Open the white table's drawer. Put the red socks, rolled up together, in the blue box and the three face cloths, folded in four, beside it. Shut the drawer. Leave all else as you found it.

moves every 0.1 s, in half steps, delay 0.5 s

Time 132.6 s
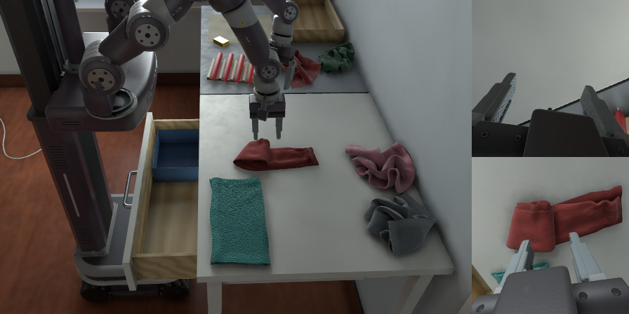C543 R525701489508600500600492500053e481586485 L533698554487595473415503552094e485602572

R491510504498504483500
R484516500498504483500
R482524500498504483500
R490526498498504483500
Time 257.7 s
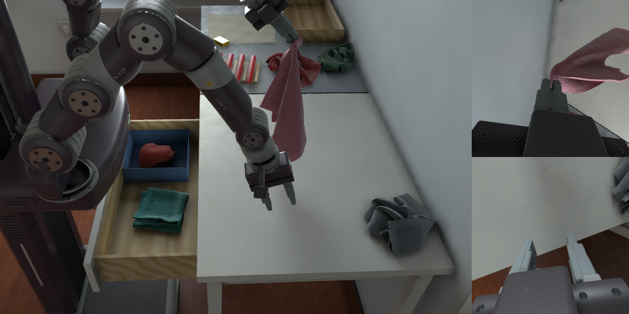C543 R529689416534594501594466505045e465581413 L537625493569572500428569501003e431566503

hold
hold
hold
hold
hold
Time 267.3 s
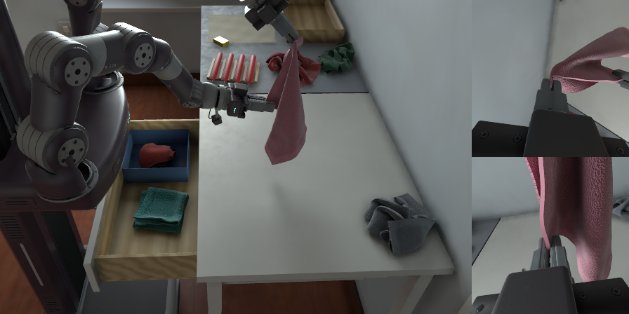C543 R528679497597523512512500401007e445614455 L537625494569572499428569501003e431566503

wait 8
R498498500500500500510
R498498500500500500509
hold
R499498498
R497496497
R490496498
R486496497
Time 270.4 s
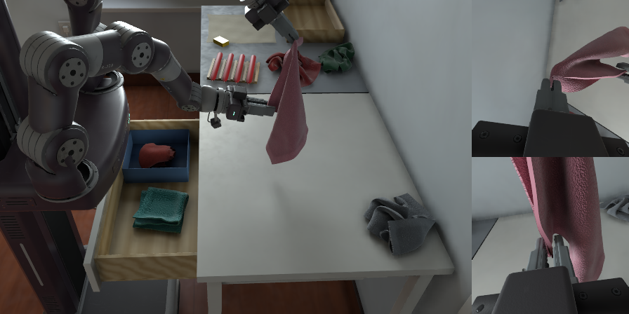C543 R528679493597523512512500401013e445612452 L537625494569572499428569501003e431566503

hold
hold
hold
hold
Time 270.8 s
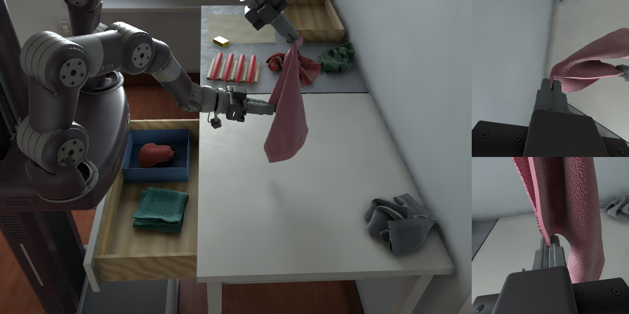C543 R528679493597522512512500401003e445612452 L537625494569572499428569501003e431566503

hold
hold
hold
hold
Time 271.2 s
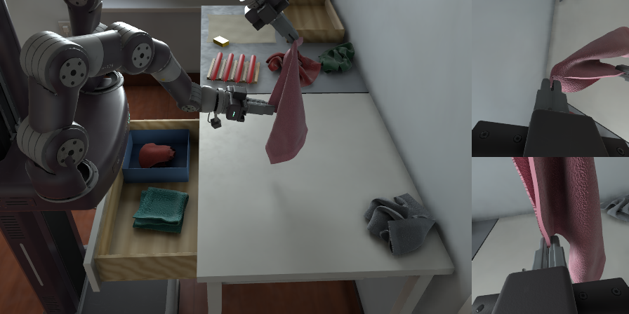C543 R528679493597522512512500401003e445612452 L537625494569572499428569501003e431566503

hold
R496492493494498501500 L494494507
R493486488487496501500 L488490516498500501500
R487480485479494501500 L484486525
R484476482473492502500 L482484533500498502500
R484472480471490501500 L479484538501498504500
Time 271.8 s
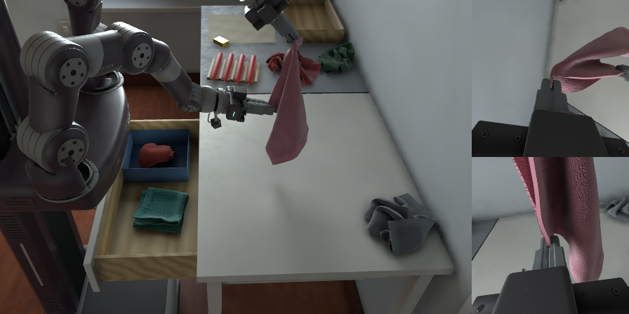C543 R528679493597522512512500401003e445612452 L537625494569572499428569501003e431566503

R485470478469490501500 L476488540501498504500
R485470478467490502500e484466474 L476494540501498506500
R484470480465488502500 L476496540501500506500
R486466480467488500500 L477498538501500506500
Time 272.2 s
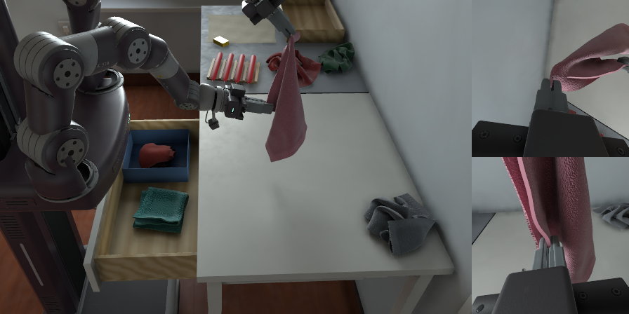C543 R526676491596525513516488402003e443609450 L535624498569573499427569501003e429565504

R486466482467490500500 L475500537500500508500
R486468482467490502500 L475500537500500510500
R485468484467490502500 L475502535500498510500
R485468486467490502500 L476508533500498508500
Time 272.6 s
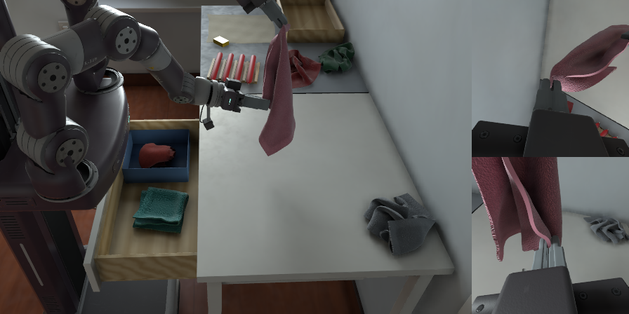C543 R523670487595529514524465410003e440601445 L531622507566575500425566500003e425564506

R485470486467488500500 L474514533502500509500
R486472489467488500500 L474518531502500511500
R486470491467490502500 L475520529500500510500
R486472491467490502500e491466494 L475524529500500510500e501502504
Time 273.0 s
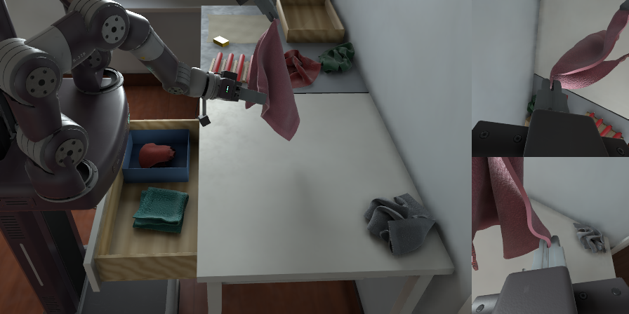C543 R520663483593534514532444424003e437592440 L526622516561579499421561500003e423564508

R487472493467488500500 L473526527502500511500
R487474493467488500500 L474528525502500511500
R487472495467490502500 L474532523500498510500
R486474497467490502500 L473534520500498508500
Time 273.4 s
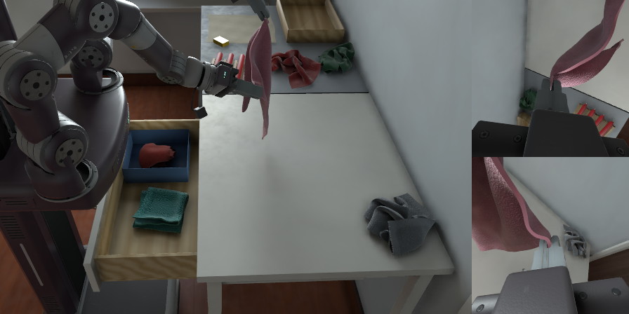C543 R517656480591539512539426446003e433584436 L520627524554584499416554500003e423564509

R486476499467488500500 L473534520500500508500
R487476501469488501500 L475534517500500508500
R489478502473490502500 L478534513501500506500
R491482502477494501500 L481528510501500506500
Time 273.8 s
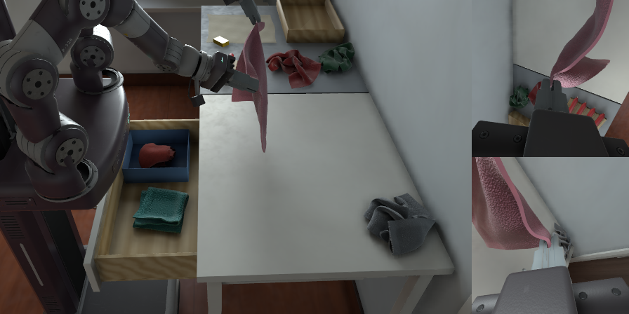C543 R514651479590543509544415470003e431577434 L515633530548588499412548500003e424564511

R493486503484496500500 L485520505
R496492501492496500500 L491510502501500502500
hold
hold
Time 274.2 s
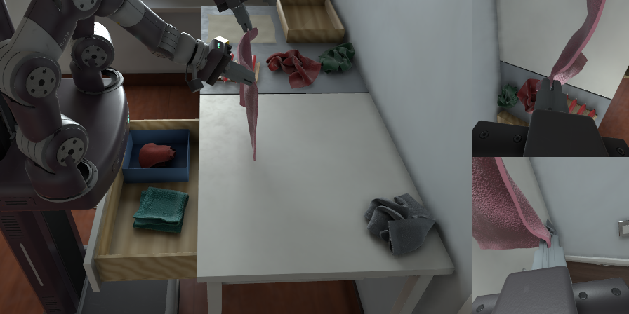C543 R512646479588546507547412492003e429574434 L510640534543590499410543500003e424565512

hold
R499498498498500500500
hold
L499498498
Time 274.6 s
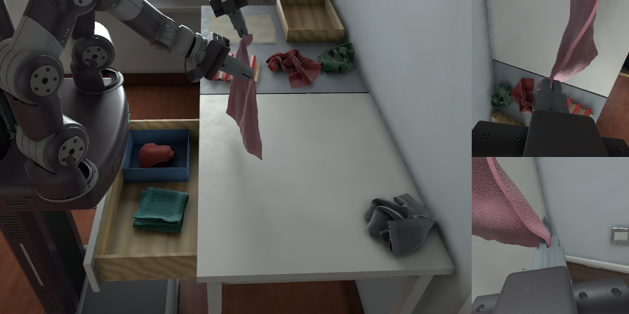C543 R511644480588547505547412502003e428573434 L508645535541591500409541500003e425565512

L499498496
hold
hold
hold
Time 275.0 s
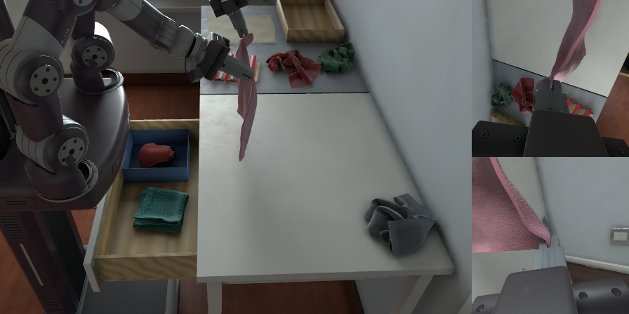C543 R511644480588547504547412503003e428573434 L508644535541591500409541500003e425565512

hold
hold
hold
hold
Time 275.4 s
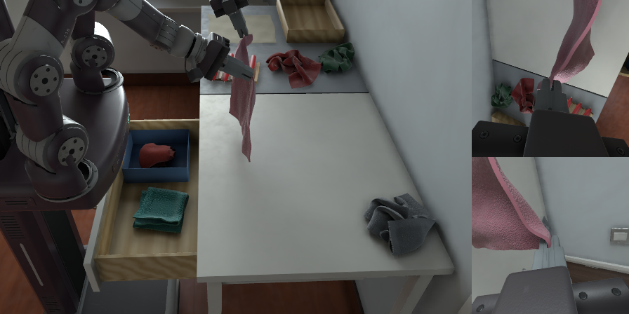C543 R511644480588547504547412503003e428573434 L508644535541591500409541500003e425565512

hold
hold
hold
hold
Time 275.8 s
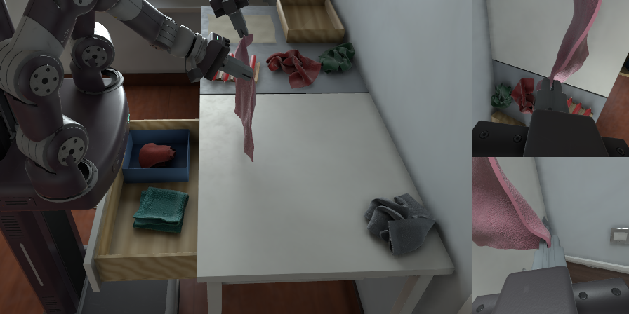C543 R511644480588547504547412503003e428573434 L508644535541591500409541500003e425565512

hold
hold
hold
hold
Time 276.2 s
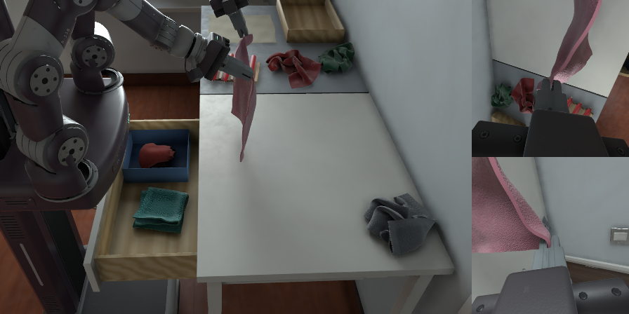C543 R511644480588547504547412503003e428573434 L508644535541591500409541500003e425565512

hold
hold
hold
hold
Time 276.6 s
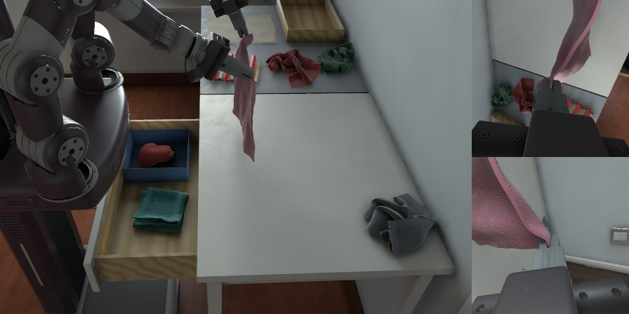C543 R511644480588547504547412503003e428573434 L508644535541591500409541500003e425565512

hold
hold
hold
hold
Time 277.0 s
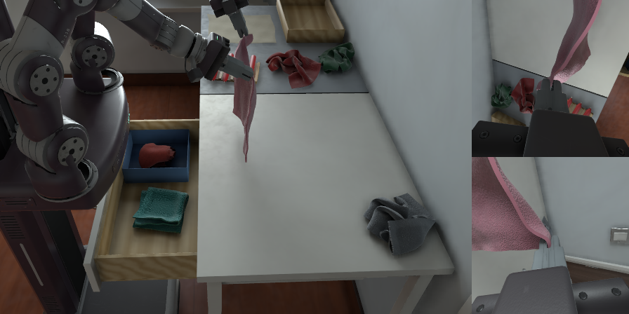C543 R511644480588547504547412503003e428573434 L508644535541591500409541500003e425565512

hold
hold
hold
hold
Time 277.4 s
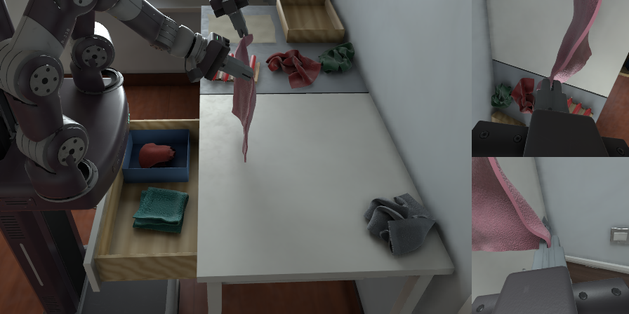C543 R511644480588547504547412503003e428573434 L508644535541591500409541500003e425565512

hold
hold
hold
hold
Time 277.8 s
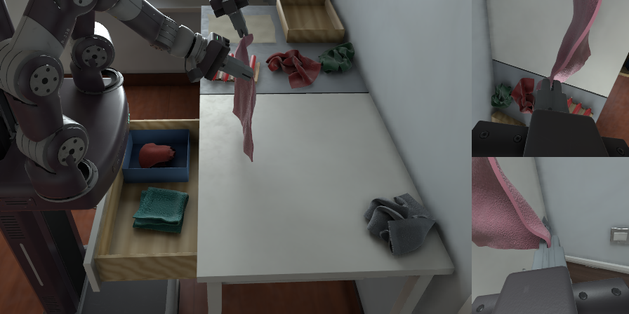C543 R511644480588547504547412503003e428573434 L508644535541591500409541500003e425565512

hold
hold
hold
hold
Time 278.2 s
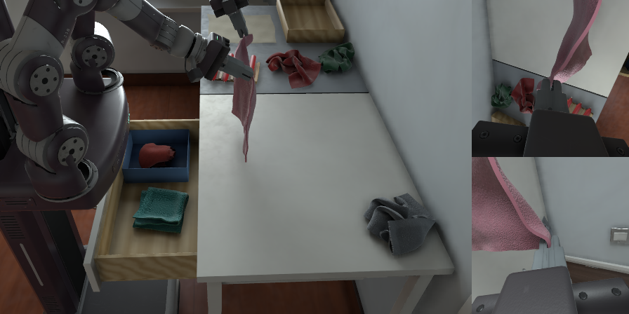C543 R511644480588547504547412503003e428573434 L508644535541591500409541500003e425565512

hold
hold
hold
hold
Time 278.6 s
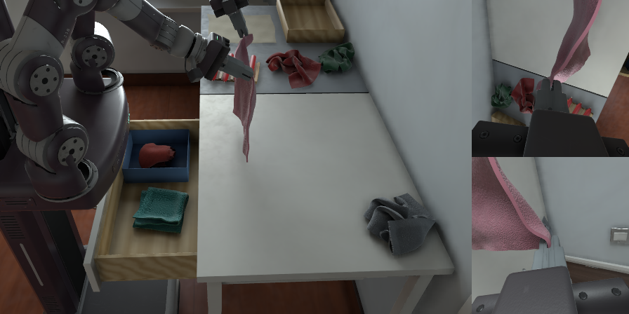C543 R511644480588547504547412503003e428573434 L508644535541591500409541500003e425565512

hold
hold
hold
hold
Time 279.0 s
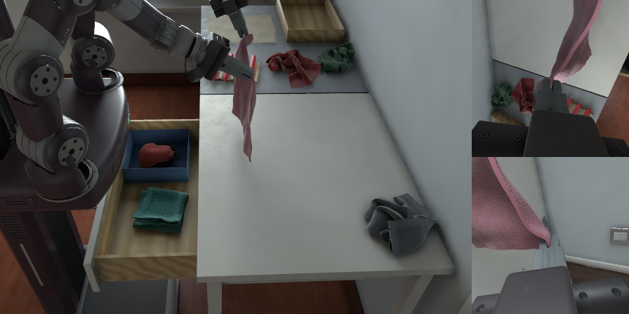C543 R511644480588547504547412503003e428573434 L508644535541591500409541500003e425565512

R496498499
R488498497 L488498499500500502500
R476498496 L475498500
R460500495 L459498501501498504500
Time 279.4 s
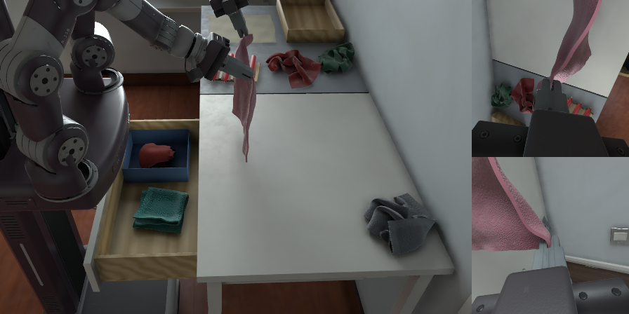C543 R511644480588547504547412503003e428573434 L508644535541591500409541500003e425565512

R450500494 L451496501501496506500
R450500494 L449498500500498508500
R456502496 L452500501500498508500
R460502497e488488499 L459500501501498506500e487500495
R464502496 L465500502501498506500
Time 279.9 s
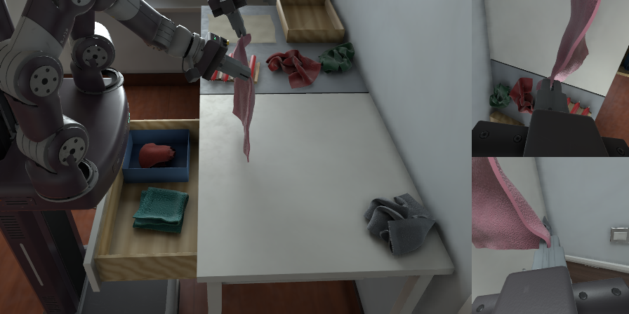C543 R508644480588547505547412503003e427572433 L506645535540592499408540500003e423565512

R470504497 L469500501500496508500
R474504498 L471500499500496508500
R478504497 L476500498501498506500
R482506496 L482502498501498506500
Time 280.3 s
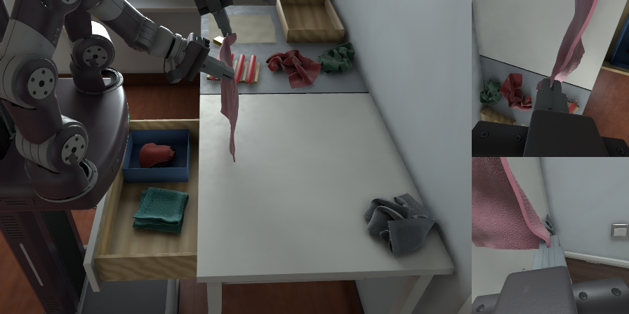C543 R498644479588547505547412503003e423571431 L495645536535593501407536498003e417564510

R486514499501500502500 L486512499498498508500
R490522498 L490520498498500508500
R494524499500500502500 L494522499501500506500
R496520499 L496518499501500504500
